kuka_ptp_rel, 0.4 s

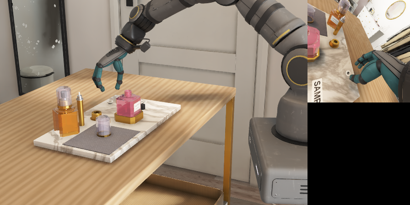R joints 37 45 0 71 41 48 -78, 559 -257 889, -1 0 -100, 95 30 0, 30, tips 13 18 104, 20 61 105, 5 60 105. Torso joints 503. Camera 304 1022 1298, 9 -94 -33, -100 -9 -2

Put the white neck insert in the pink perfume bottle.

PTP_REL {A1 0.23, A2 1.32, A3 0.56, A4 0.47, A5 0.55, A6 -1.56, A7 -1.26}
GRIP(29.9)
